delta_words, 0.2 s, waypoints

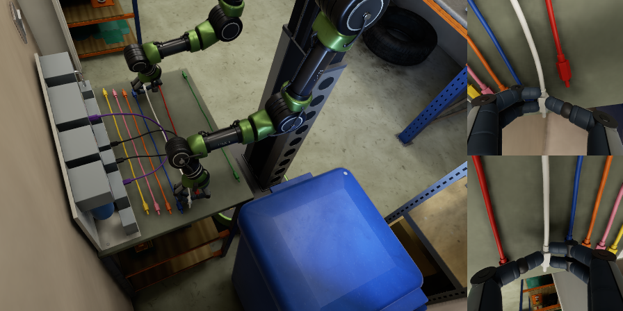R -229 1061 956, -26 96 11, -86 -18 -49, 5, tips 0 -10 126, 12 13 131, -12 12 131. L -8 1061 471, -13 97 -21, 99 12 -3, 5, tips 0 8 126, 12 -13 129, -12 -13 131. Base. Camera 1084, 12 84 53, 99 -14 0

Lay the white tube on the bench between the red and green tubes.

R right 1 close 5t500513491i500486492m500486492 L right 0 tipaway 0 close 5t500482485i500516490m500521487
